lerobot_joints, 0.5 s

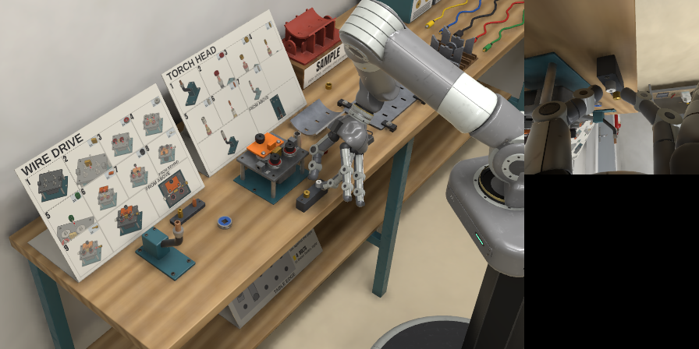R joints 30 54 -47 124 62 92 85, 356 -332 918, 59 26 -76, -31 95 8, 25, tips 0 -25 176, 30 122 160, 0 23 178, -30 125 157. Torso joints 838. Base. Camera 878 988 2221, -20 -71 -68, -96 26 0
{"j1.pos": 29.9, "j2.pos": 54.1, "j3.pos": -47.4, "j4.pos": 124.0, "j5.pos": 62.4, "j6.pos": 91.6, "j7.pos": 85.4, "grip.pos": 17, "thumb_x.pos": 0.0, "thumb_y.pos": -25.4, "thumb_z.pos": 176.3, "index_x.pos": 30.3, "index_y.pos": 121.8, "index_z.pos": 159.6, "middle_x.pos": 0.0, "middle_y.pos": 23.3, "middle_z.pos": 177.6, "ring_x.pos": -30.3, "ring_y.pos": 124.9, "ring_z.pos": 156.6, "t1.pos": 838.4, "forward.pos": 0.0, "left.pos": 0.0, "turn_left.pos": 0.0}

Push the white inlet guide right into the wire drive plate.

{"j1.pos": 30.1, "j2.pos": 55.0, "j3.pos": -46.8, "j4.pos": 123.9, "j5.pos": 63.4, "j6.pos": 91.3, "j7.pos": 84.8, "grip.pos": 12, "thumb_x.pos": 0.0, "thumb_y.pos": -19.9, "thumb_z.pos": 176.3, "index_x.pos": 30.3, "index_y.pos": 125.5, "index_z.pos": 156.0, "middle_x.pos": 0.0, "middle_y.pos": 19.8, "middle_z.pos": 178.6, "ring_x.pos": -30.3, "ring_y.pos": 124.5, "ring_z.pos": 157.2, "t1.pos": 838.4, "forward.pos": -0.2, "left.pos": 0.0, "turn_left.pos": 0.0}
